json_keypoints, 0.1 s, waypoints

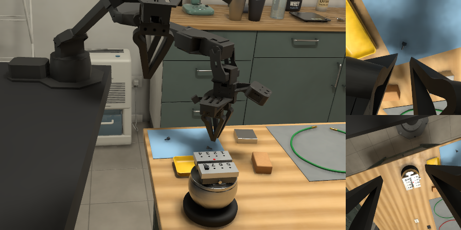R 312 -170 289, -5 0 -100, -3 100 0, 66. L 475 53 41, 3 -7 -100, 49 87 -5, 20. Camera 309 -712 473, 7 89 -44, 100 -5 5
{"right": {"points": [318.2, -170.0, 409.0, 313.5, -212.6, 289.0, 310.7, -126.6, 289.4]}, "left": {"points": [471.8, 61.1, 160.7, 485.2, 70.0, 40.2, 465.6, 35.3, 42.0]}}

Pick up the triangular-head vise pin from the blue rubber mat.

{"right": {"points": [318.2, -170.0, 408.9, 313.4, -212.7, 288.9, 310.6, -126.7, 289.3]}, "left": {"points": [471.9, 60.9, 160.0, 485.4, 69.8, 39.4, 465.8, 35.2, 41.3]}}
